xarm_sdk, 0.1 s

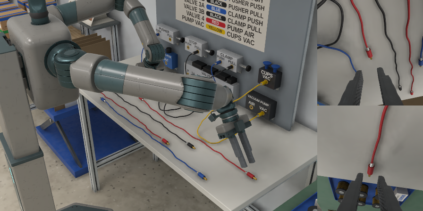R 570 -574 58, 5 -57 -82, 100 10 0, 30. L 512 102 115, 5 57 -82, -100 9 1, 30. Base. Camera -260 -1380 979, 43 75 -51, 86 -51 -3
right.set_servo_cartesian([570.2, -574.3, 57.8, -179.7, 34.8, 95.8])
right.set_gripper_position(201)
left.set_servo_cartesian([511.5, 102.1, 115.4, 179.5, 35.1, -95.5])
left.set_gripper_position(201)
base.move(0.0, 0.0, 0.0)

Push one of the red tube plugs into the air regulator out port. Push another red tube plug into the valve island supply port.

right.set_servo_cartesian([570.2, -574.2, 57.8, -179.7, 34.9, 95.8])
left.set_servo_cartesian([514.6, 120.8, 63.5, 180.0, 35.4, -88.6])
base.move(0.2, 0.0, 0.0)
